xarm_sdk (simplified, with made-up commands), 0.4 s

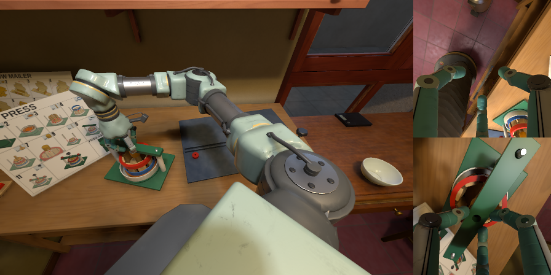R 533 -151 148, 0 -3 -100, -49 87 -2, 32, tips 0 -31 147, 18 11 145, -17 11 144. L 473 295 218, 0 0 -100, 98 18 0, 60, tips 0 38 147, 33 -19 147, -33 -19 146. Base. Head -49 46. Camera 80 -60 582, 45 -53 -72, -76 -65 0
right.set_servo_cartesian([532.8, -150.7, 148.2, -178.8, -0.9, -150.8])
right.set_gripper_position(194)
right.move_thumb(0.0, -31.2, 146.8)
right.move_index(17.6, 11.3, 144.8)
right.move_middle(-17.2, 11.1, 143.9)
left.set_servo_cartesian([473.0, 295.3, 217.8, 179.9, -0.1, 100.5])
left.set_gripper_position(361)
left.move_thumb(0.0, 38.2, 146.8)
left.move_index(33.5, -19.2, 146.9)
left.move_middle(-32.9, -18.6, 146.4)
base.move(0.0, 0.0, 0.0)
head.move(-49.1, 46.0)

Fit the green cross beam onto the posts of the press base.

right.set_servo_cartesian([533.1, -150.5, 154.0, -178.7, -0.7, -150.8])
right.set_gripper_position(104)
right.move_thumb(0.0, -11.2, 139.2)
right.move_index(16.8, -1.7, 140.9)
right.move_middle(-17.5, -0.3, 141.5)
left.set_servo_cartesian([472.5, 295.3, 218.2, 179.9, -0.1, 100.5])
left.move_thumb(0.0, 38.6, 146.9)
left.move_index(33.3, -19.2, 147.0)
left.move_middle(-33.0, -18.8, 146.3)
base.move(0.0, -0.1, 0.0)
